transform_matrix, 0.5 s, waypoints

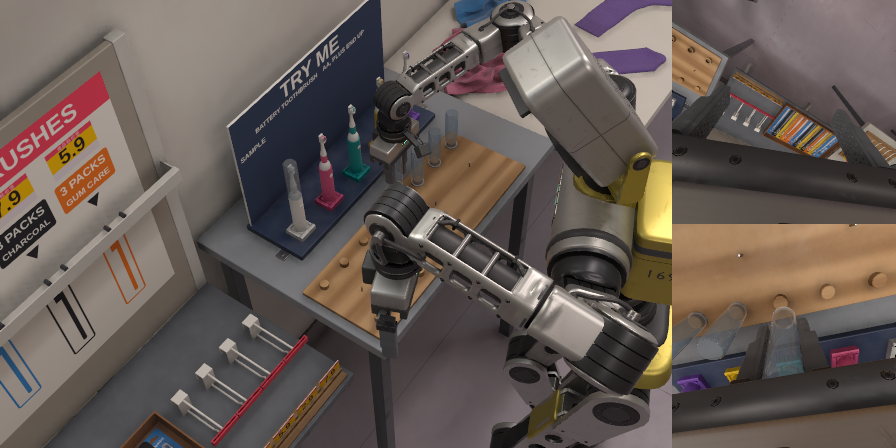R 444 -237 101, 0 0 -100, 37 93 0, 28. L 292 340 476, 0 0 -100, 0 100 0, 110. Base. Camera 114 1000 1514, 23 -59 -77, -96 -27 -8
right matrix: -0.930 0.367 0.002 0.444 0.367 0.930 0.002 -0.237 -0.001 0.003 -1.000 0.101; gripper: 0.028
left matrix: -1.000 -0.001 0.001 0.292 -0.001 1.000 -0.001 0.340 -0.001 -0.001 -1.000 0.476; gripper: 0.110
base: 0.000 0.000 0.000

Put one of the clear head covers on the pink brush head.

right matrix: -0.930 0.367 0.001 0.554 0.367 0.930 0.002 -0.212 0.000 0.002 -1.000 0.261; gripper: 0.026
left matrix: -1.000 -0.001 0.001 0.292 -0.001 1.000 -0.001 0.341 -0.001 -0.001 -1.000 0.476
